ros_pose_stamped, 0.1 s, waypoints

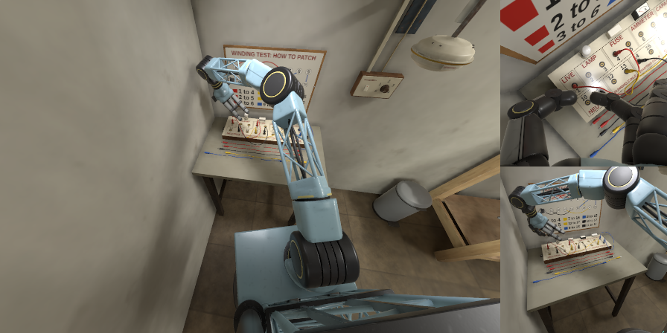R 918 203 157, 11 -35 -93, -82 -56 11, 20, tips 0 -23 158, 30 122 159, 0 20 160, -30 125 157. Base. Camera 13 196 787, 58 -7 -81, -12 -99 0
pose: {position: {x: 0.9181, y: 0.2034, z: 0.1566}, orientation: {x: 0.874, y: -0.449, z: 0.133, w: 0.132}}
gripper: {position: 0.0200}
thumb: {thumb_x: 0.0000, thumb_y: -0.0229, thumb_z: 0.1581}
index: {index_x: 0.0303, index_y: 0.1221, index_z: 0.1593}
middle: {middle_x: 0.0000, middle_y: 0.0205, middle_z: 0.1603}
ring: {ring_x: -0.0303, ring_y: 0.1246, ring_z: 0.1571}
base: {forward: 0.0000, left: 0.0000, turn_left: 0.000}

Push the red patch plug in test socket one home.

pose: {position: {x: 0.9210, y: 0.2111, z: 0.1386}, orientation: {x: 0.886, y: -0.422, z: 0.138, w: 0.136}}
gripper: {position: 0.0199}
thumb: {thumb_x: 0.0000, thumb_y: -0.0227, thumb_z: 0.1581}
index: {index_x: 0.0303, index_y: 0.1259, index_z: 0.1555}
middle: {middle_x: 0.0000, middle_y: 0.0209, middle_z: 0.1604}
ring: {ring_x: -0.0303, ring_y: 0.1250, ring_z: 0.1569}
